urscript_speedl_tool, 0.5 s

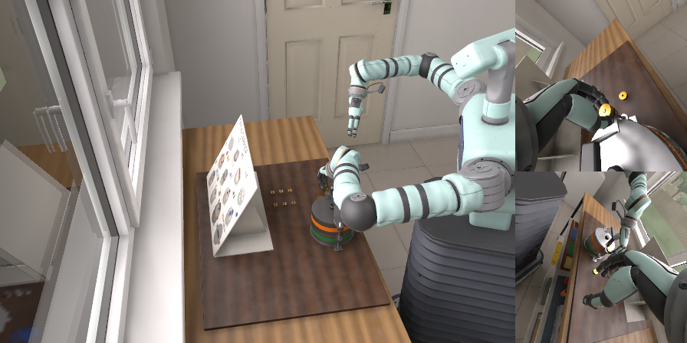R 305 939 1460, -1 100 0, -38 0 -92, 48, tips 13 9 105, 20 69 106, 5 69 105. L 188 1026 1240, 0 100 -2, 48 -1 -88, 19, tips 13 -24 104, 21 -56 105, 5 -56 105. Base. Camera 1954, -3 61 80, 100 4 0

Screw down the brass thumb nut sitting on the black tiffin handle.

speedl(in_tool([0.000, -0.001, 0.000, 0.00, 0.00, 0.00]), a=5) # right
rq_move(104) # right
set_thumb([0.000, 0.000, 0.000]) # right
set_index([0.000, 0.000, 0.000]) # right
set_middle([0.000, 0.000, 0.000]) # right
speedl(in_tool([-0.001, 0.000, -0.001, 0.01, -0.01, 1.97]), a=5) # left
rq_move(242) # left
set_thumb([0.000, 0.002, 0.001]) # left
set_index([0.000, 0.000, 0.000]) # left
set_middle([0.000, 0.000, 0.000]) # left
set_base([0.000, 0.000, 0.000])
